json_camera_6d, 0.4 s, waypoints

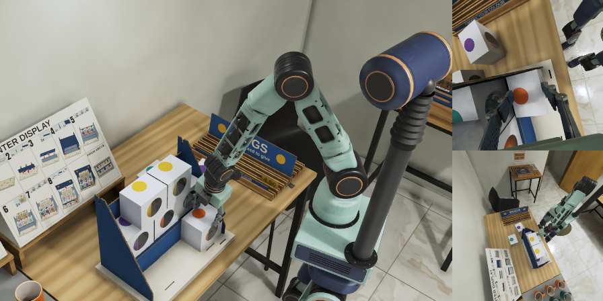R -61 197 1752, -15 55 82, 76 60 -26, 72. Base. Camera 1388, 9 -76 -64
{"arm": {"position": [-0.061, 0.197, 1.752], "rotation": [0.631, -0.586, 0.508, 0.761, 0.596, -0.257], "gripper": 0.072}, "base": [0.000, 0.000, 0.000]}

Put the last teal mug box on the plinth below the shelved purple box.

{"arm": {"position": [-0.018, 0.151, 1.716], "rotation": [0.636, -0.570, 0.520, 0.757, 0.594, -0.273], "gripper": 0.097}, "base": [0.000, 0.000, 0.000]}
